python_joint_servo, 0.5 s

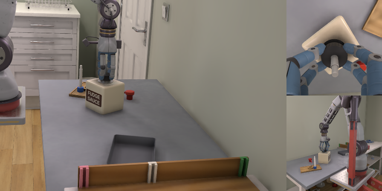R joints 0 9 127 0 43 -88, 709 -2 139, 1 0 -100, 5 100 0, 30, tips 19 -22 146, 18 24 146, -18 22 146, -18 -22 146. Torso joints 306. Camera 424 -1521 600, 26 91 -33, 96 -25 7
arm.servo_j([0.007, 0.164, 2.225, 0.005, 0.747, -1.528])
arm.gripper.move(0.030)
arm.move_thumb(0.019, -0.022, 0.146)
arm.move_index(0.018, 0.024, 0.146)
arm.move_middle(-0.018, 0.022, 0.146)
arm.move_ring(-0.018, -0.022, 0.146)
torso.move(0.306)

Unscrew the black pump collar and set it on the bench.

arm.servo_j([0.003, 0.168, 2.229, -0.002, 0.740, -2.537])
arm.gripper.move(0.015)
arm.move_thumb(0.018, -0.004, 0.139)
arm.move_index(0.018, -0.005, 0.134)
arm.move_middle(-0.018, -0.006, 0.134)
arm.move_ring(-0.018, 0.005, 0.135)
